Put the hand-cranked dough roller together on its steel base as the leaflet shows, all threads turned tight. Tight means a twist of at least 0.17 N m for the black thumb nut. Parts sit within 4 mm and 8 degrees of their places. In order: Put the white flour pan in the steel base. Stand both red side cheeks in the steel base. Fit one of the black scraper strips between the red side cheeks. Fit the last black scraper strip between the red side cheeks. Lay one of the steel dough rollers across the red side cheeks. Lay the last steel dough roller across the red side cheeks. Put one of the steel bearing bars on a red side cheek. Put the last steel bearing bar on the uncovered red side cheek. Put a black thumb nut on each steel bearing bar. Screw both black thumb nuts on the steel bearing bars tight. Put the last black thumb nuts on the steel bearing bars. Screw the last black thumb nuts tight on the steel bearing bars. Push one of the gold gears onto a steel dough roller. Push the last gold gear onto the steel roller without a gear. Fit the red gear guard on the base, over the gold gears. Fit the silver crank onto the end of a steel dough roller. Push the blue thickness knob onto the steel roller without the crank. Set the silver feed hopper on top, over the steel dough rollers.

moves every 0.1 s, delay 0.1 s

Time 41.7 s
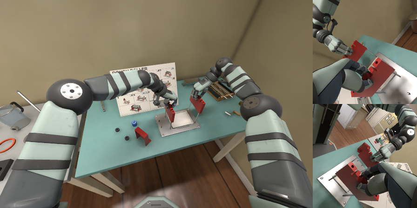C546 R558614370503600501404503471008t513528605i520549605m506549605r492536547e574566305 L517620358499600502403499475009t513472604i520451605m505451605r492464547e447551301

L499512498t501478491i498512495m499512493
L499517498
L499521498
L499524498
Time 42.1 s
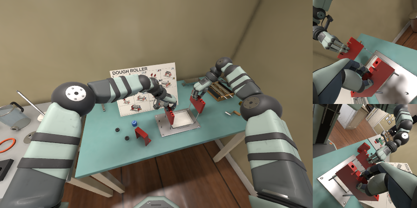C546 R558614370503600501404503471008t513528605i520549605m506549605r492536547e574566305 L517628358499600502403499475008t513472604i520451605m504451605r492464547e447555303

L499523499
L499523499
L499520498
L499515498
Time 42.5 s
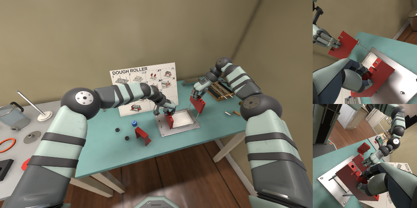C546 R558614370503600501404503471008t513528605i520549605m506549605r492536547e574566305 L517638358499600502403499475009t513472604i520451605m504451605r492464547e448561304

L498509498
L498504499
hold
hold
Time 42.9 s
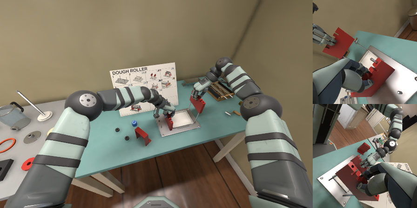C546 R558614370503600501404503471008t513528605i520549605m506549605r492536547e574566305 L517641358499600502403499475008t513472604i520451605m504451605r492464547e448563305

hold
hold
R498498496
hold
R499499497
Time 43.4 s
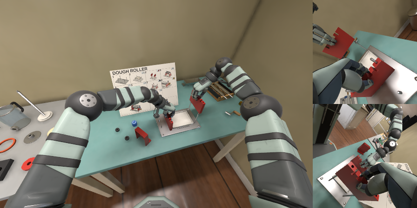C546 R558614369503600501404503471008t513528605i520549605m506549605r492536547e574566305 L517641358499600502403499475008t513472604i520451605m504451605r492464547e448563305

R499501497
R498502497
R498501496
R498501496
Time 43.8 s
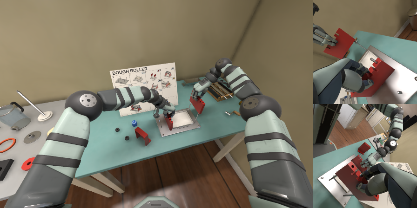C546 R558615370503600501404503470008t513528605i520549605m506549605r492536547e574566305 L517641358499600502403499475008t513472604i520451605m504451605r492464547e448563305

R499502496
R499504497
R499506497
R498507497
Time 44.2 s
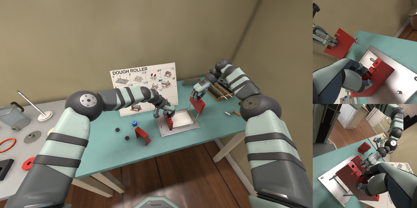C546 R558615370503600501404503471008t513528605i520549605m506549605r492536547e574567306 L517641358499600502403499475008t513472604i520451605m504451605r492464547e449563305

hold
hold
R499506497
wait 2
R499499498
R499494499500500500500
